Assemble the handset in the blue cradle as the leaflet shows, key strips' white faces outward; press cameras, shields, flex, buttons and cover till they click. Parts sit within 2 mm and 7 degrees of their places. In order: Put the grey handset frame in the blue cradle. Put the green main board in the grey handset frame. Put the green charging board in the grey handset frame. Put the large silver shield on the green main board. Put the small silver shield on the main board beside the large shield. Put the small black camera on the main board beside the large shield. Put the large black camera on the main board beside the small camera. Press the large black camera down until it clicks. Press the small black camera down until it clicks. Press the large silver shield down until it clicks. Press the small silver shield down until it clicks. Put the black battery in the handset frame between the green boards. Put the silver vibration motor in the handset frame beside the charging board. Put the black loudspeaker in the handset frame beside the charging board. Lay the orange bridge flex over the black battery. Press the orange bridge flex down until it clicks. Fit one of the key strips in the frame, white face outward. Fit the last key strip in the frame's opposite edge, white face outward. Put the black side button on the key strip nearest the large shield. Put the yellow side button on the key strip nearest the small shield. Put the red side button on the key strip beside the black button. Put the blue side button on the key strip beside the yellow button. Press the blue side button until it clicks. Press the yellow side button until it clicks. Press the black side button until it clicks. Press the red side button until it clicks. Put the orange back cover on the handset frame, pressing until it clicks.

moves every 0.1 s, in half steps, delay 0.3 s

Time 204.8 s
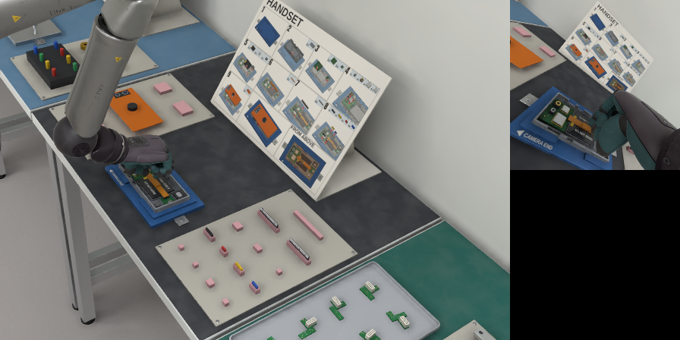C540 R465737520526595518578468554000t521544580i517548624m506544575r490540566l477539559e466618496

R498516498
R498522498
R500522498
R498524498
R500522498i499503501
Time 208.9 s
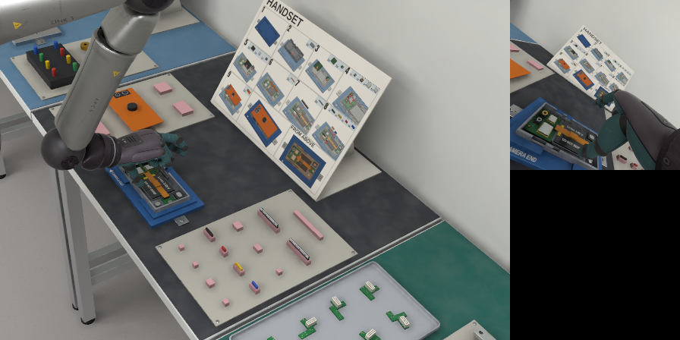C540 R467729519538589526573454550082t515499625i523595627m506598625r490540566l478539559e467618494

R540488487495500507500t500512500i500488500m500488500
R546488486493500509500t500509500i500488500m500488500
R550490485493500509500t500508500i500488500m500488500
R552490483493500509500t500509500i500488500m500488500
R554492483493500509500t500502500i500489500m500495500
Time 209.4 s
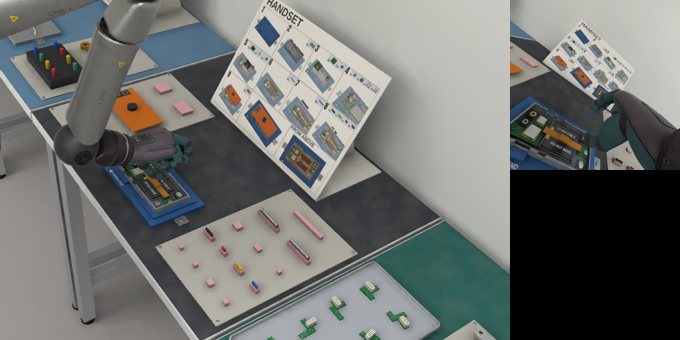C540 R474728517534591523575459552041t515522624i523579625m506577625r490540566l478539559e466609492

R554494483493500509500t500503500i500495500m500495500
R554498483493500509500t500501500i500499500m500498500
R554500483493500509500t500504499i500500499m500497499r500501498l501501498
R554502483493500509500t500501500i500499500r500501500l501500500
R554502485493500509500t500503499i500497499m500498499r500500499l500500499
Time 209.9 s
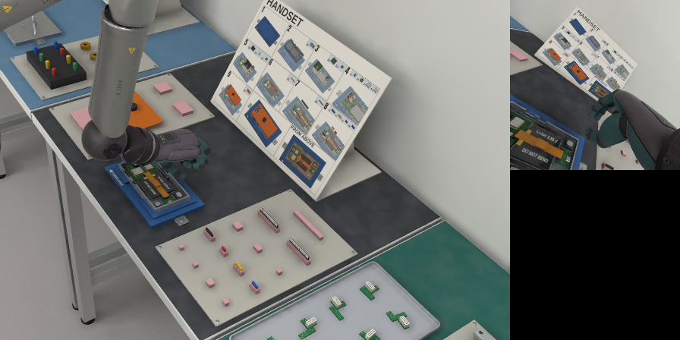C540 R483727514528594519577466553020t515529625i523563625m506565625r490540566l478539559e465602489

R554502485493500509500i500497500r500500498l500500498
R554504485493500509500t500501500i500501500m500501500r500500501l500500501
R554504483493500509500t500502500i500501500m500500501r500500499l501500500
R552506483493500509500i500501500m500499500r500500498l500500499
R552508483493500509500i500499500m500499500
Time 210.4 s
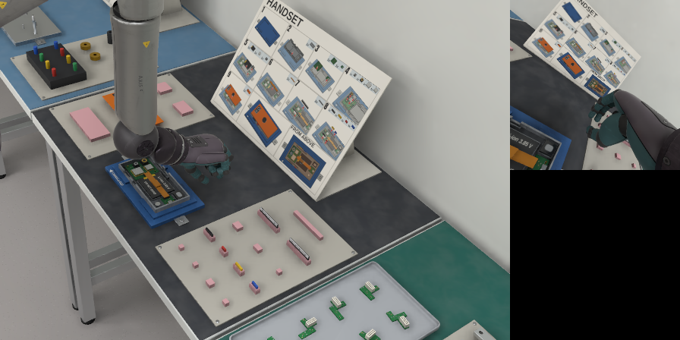C540 R494727511522596515579474555013t515533624i523561625m506562624r490540565l479539558e464597485

R552508483493500509500t500497501i500500501r500500502l500500502
R552510485493500509500r500500502l500500502
R552512485493500509500r500500502
R550514485493500509500t500499500r500500501l500500501
R548516486493500509500
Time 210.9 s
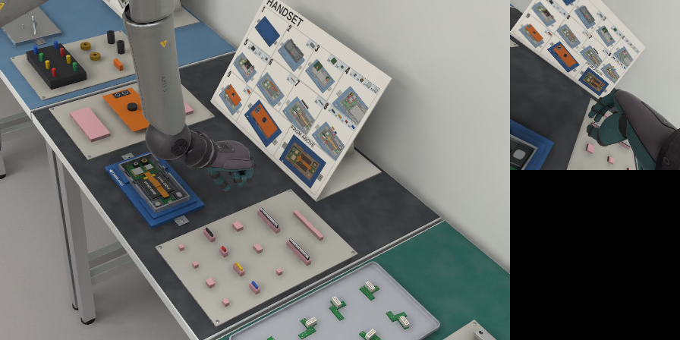C540 R506729508515598510581482556013t515533624i523562626m506561625r490540565l479539558e465597481

R544518486495500507500
R540518487495500507500
R535516488
R531514491497500505500
R523512492497500505500
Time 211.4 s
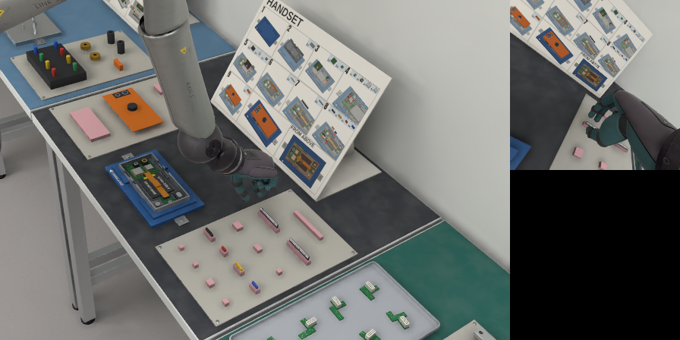C540 R516733505508600506582490557015t515532624i523562626m506561625r490540566l478539560e467601476

R519508495
R513504496498500502500
hold
hold
hold
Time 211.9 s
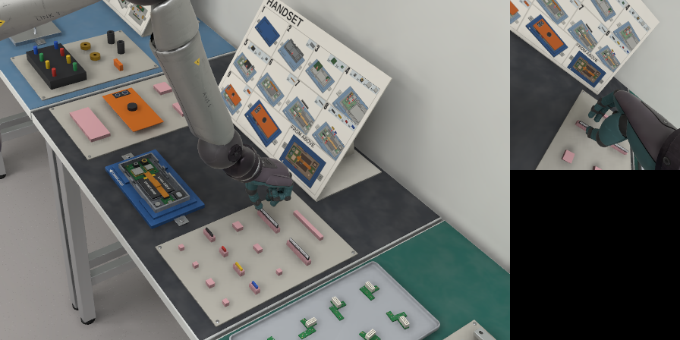C540 R522736503505600503582494557015t515532624i523562626m506561625r490540566l478539560e468604471

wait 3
R498498500
hold
hold
R498514500
R498528500
R498536500
R498532500
R498522500
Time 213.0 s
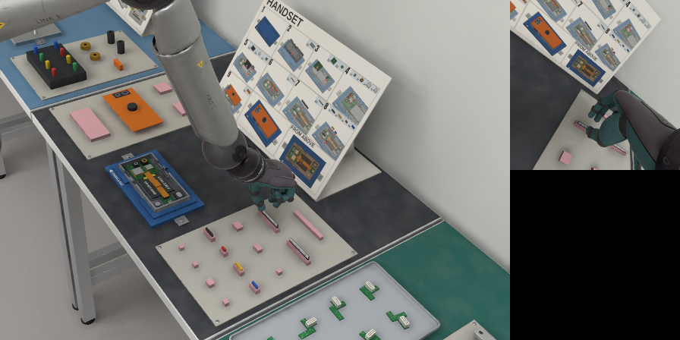C540 R523737503504600503582495557015t515532624i523562626m506561625r490540566l478539560e469606471

hold
hold
hold
R498498498t500505500i500494500m500496501
hold
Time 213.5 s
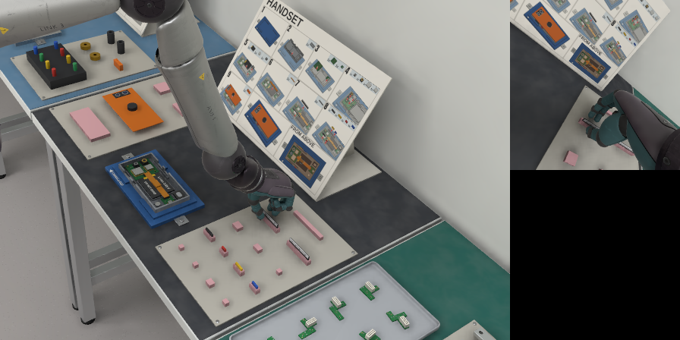C540 R523742503504600503582495557015t515532624i523562626m506561625r490540566l478539560e470610472

Rt500505500i500493499m500495500
Rt500505500i500493500m500494500
Rt500505500i500494500m500494500
Rt500505500m500495500
Rt500504498i499496498m500499498r500500499l501500499
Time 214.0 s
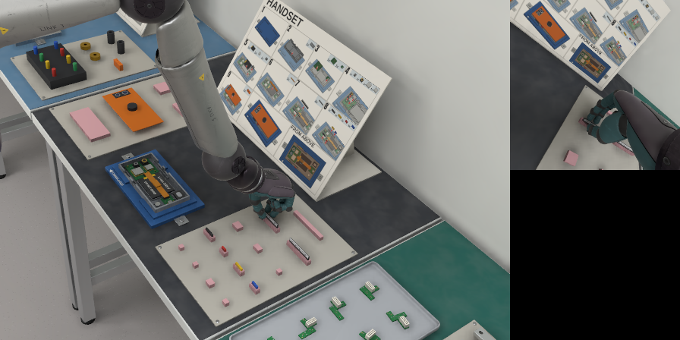C540 R523742503504600503582495557002t515538625i524554626m506555626r490540566l478539560e470610472

Rt500504498m500500498r500500498l501500498
Ri499498499r500500497
Rl500501498
R498496500
R498490500
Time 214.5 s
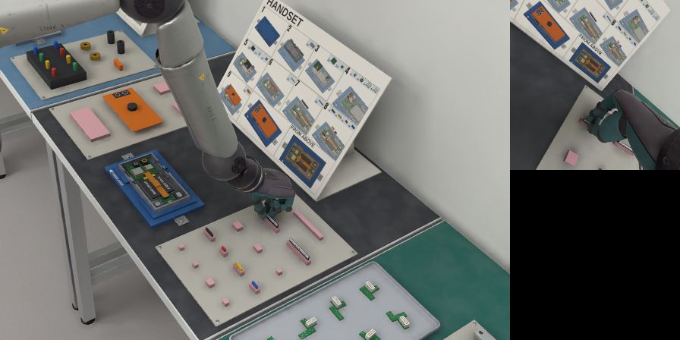C540 R523742503504600503582495557000t515538624i524553626m507554625r490540564l479539558e470610472

R498480500
R498468500
R498460498
R498468498
R498480498
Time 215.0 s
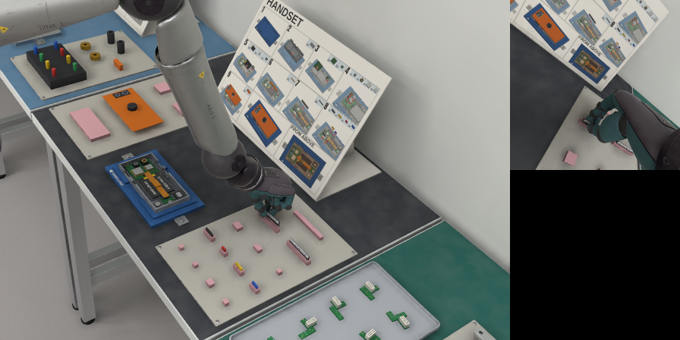C540 R523741503504600503582495557000t515538624i524553626m507554625r490540563l479540557e470609472

hold
hold
hold
R477496508
R454492516502502502500
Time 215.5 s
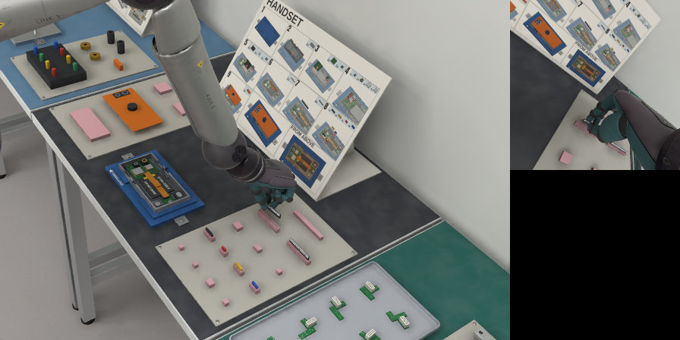C540 R523736503504600503582495557000t515538624i524553626m507554625r490540563l479540557e469604471

R419486528
R396482534503504504500
R379482539503504504500
R373488540503506504500
R371492540505506503500
R369496542
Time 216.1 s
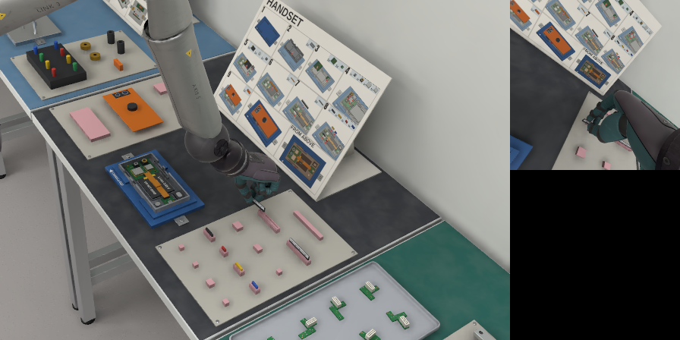C540 R510734508503600505583495556000t515538624i524553626m507554625r490540563l479540557e465598481

R369498542505504503500
R369502542505504503500
R369504542505504503500
R369508540503504504500
R373512540503504504500
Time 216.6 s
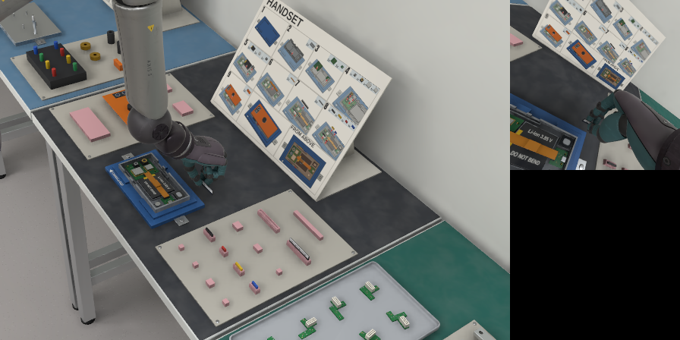C540 R487733516502600507585495553000t515538624i524553626m507554625r490540563l479540557e460595494

R381516538503504504500t502504499i500497499r500501499l500500499
R402516531503504504500
R425514523
R453508512502502502500
hold
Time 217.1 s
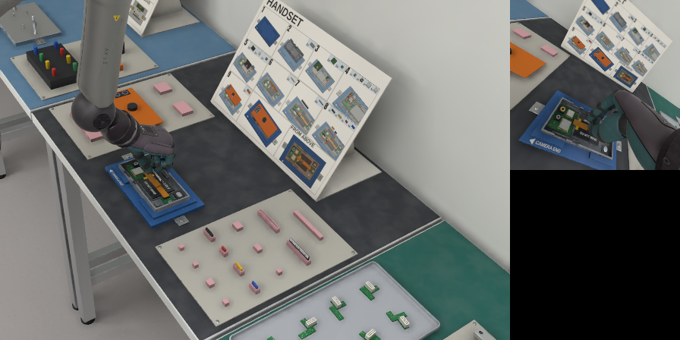C540 R461734524500600510586495550000t515538624i524553626m507554625r490540563l479540557e455599508

hold
hold
hold
hold
hold
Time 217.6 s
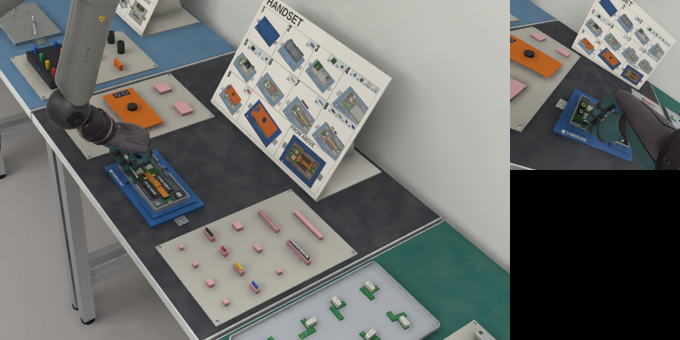C540 R451736528499599511587496549000t516538624i524552626m507554625r490541562l478540556e453603514

hold
R502500498
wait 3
R497504496500502500500
R497512496500504500500
R497516496
R500516498
R497512496
hold
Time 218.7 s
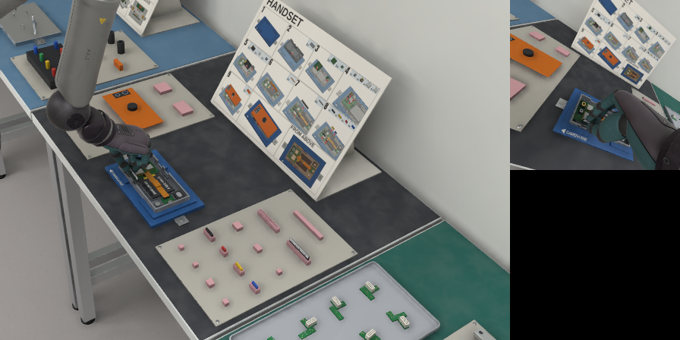C540 R451738527498599511588496548000t516538624i524552626m507554625r490541562l478540556e453605514

R495506495
R497508494
R499508494
hold
R503502493498502498500
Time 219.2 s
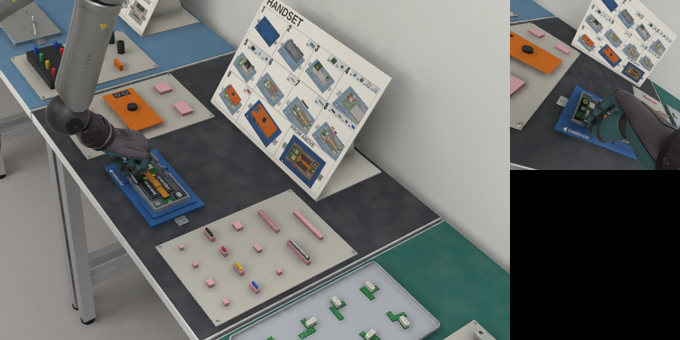C540 R450740527499599511588496547000t516538624i524552626m507555625r490541562l478540556e454607515

hold
R501500496498500498500
hold
hold
Rt500503499i499498499m500499500
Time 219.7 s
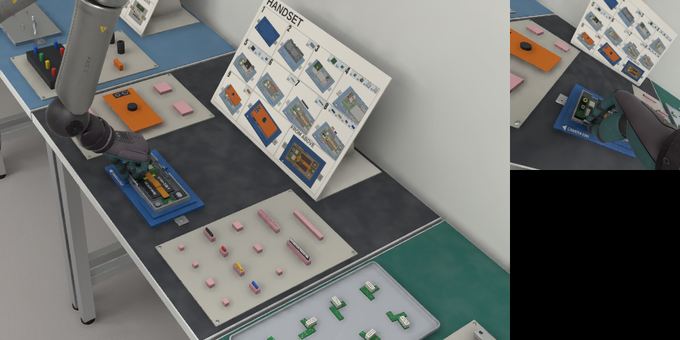C540 R451741526499600510588496547000t516539624i524552626m507555625r490541562l478540556e454608515

Rt500501500i500499500
Rt500499500i500501500m500501500
Rt500497500i500503500m500503500
hold
Rm500501500
R500498498t501500500
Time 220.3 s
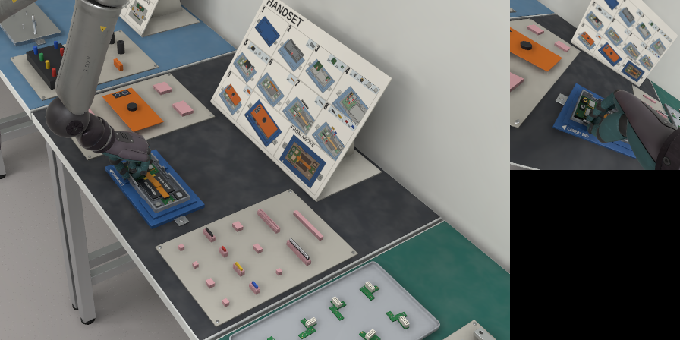C540 R451741526499600510588496547003t516537625i524553626m507556625r490541562l478540556e454608515

R500494498t500501500i500502500
R500488498
R500474498496500499500
R498460500490500500500i500503500r500500502l500500501
R498454500486500498500i500502500l500500502
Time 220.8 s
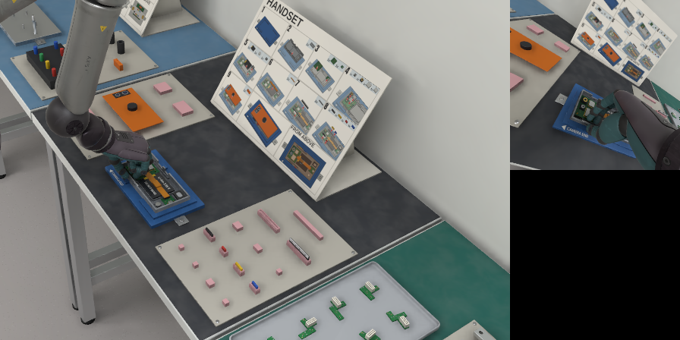C540 R451740526499600510588496547005t516536625i524556626m507557625r490541562l478540556e454607515

R498456502484500499500i500501500
R498470500r500500502
R500484500t499500500l500500501
Ri500499500r500499501
Rr500499501
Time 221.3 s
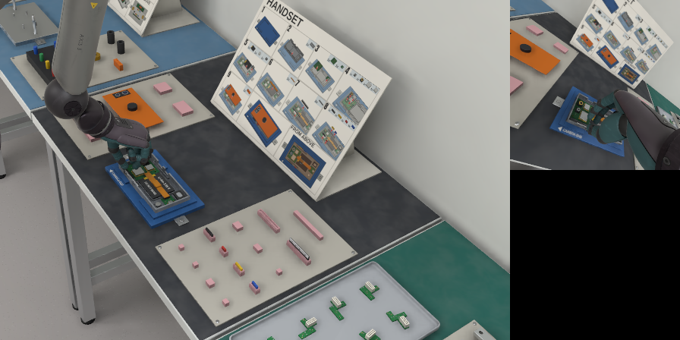C540 R451733526500600501588499548006t516536625i524558626m507557625r490541564l478540558e447596517

Rl501499501
hold
R509496492t500495500i500505500m500505500
R529492481
R557488466500498500500
R587482451t500499500
R607480439502496498500
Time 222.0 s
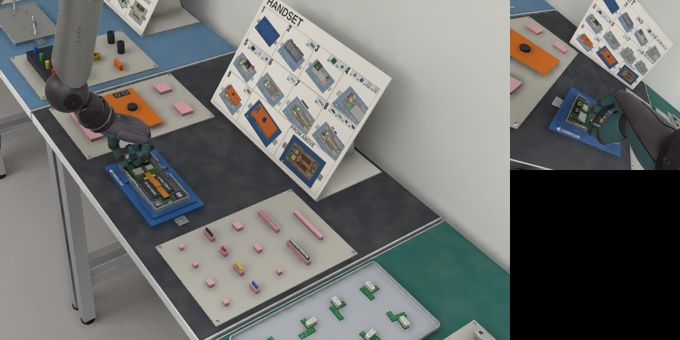C540 R452732526500600500588500548011t515534625i524560626m507560625r490540566l479539559e446595517

R619482433502496498500
R622486429502496498500
R622492429502496498500
R622496429502496498500
R622498431502496498500
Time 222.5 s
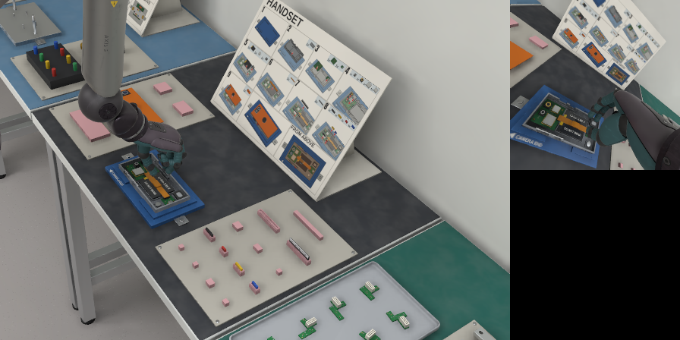C540 R473729515501600501587499550015t515532625i524562626m507562625r490540566l479539559e455590500

R622500431502496498500
R622502431502496498500
R622506431502494498500
R622508431
R622512431500496498500
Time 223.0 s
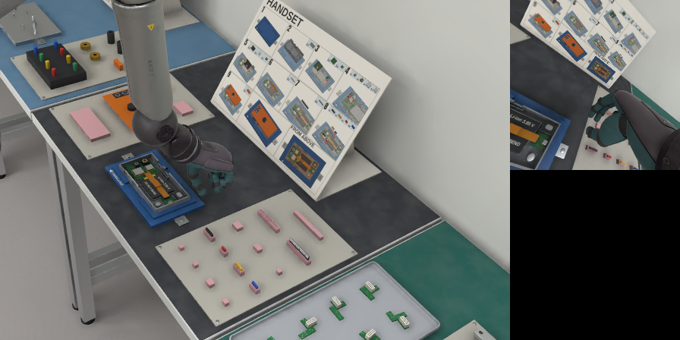C540 R498729501502600502585497552015t515532625i524562626m507562625r490540566l479539559e462591479

R620516431502496498500
R607516439502496498500
R585514449
R564512461499498496500
R552510469e494562414
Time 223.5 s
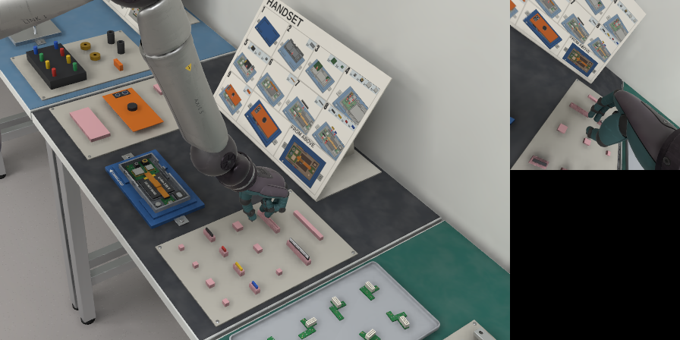C540 R522732488502600503583497555015t515532625i524562626m507562625r490540566l479539559e467601454

R548510474e497550448
R548510472502500498500
R548512472502498498500
R535510480
hold
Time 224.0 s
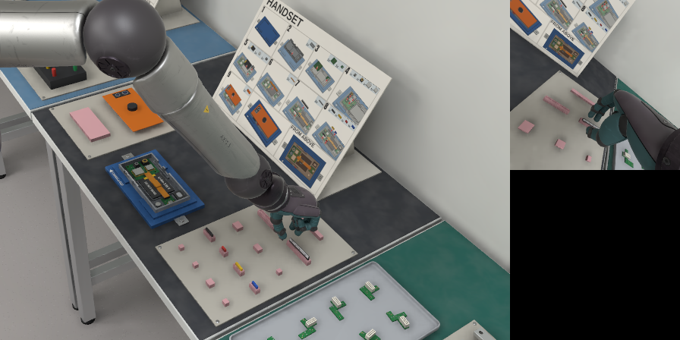C540 R535735481504600503583495556015t515532625i524562626m507562625r490540566l479539559e467612439

hold
hold
hold
R500498500
hold
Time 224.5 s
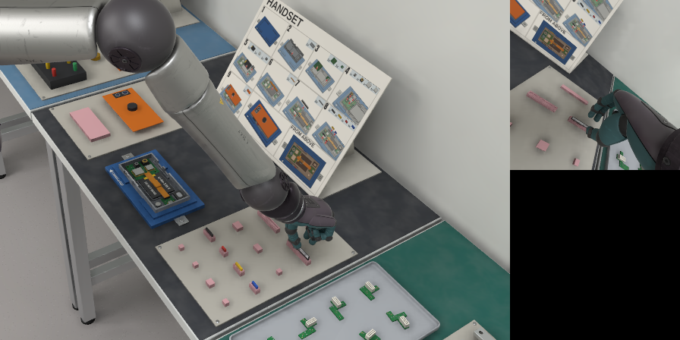C540 R539736479504600503582495557015t515532625i524562626m507562625r490540566l479539559e469613445

R498498500
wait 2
R496508501
R496524503
R496534503
R496534503
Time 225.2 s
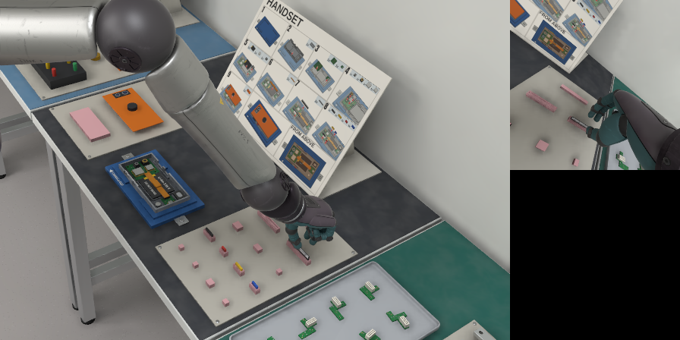C540 R539736479504600503582495557015t515532625i524562626m507562625r490540566l479539559e469613445

R496524503
hold
hold
hold
hold
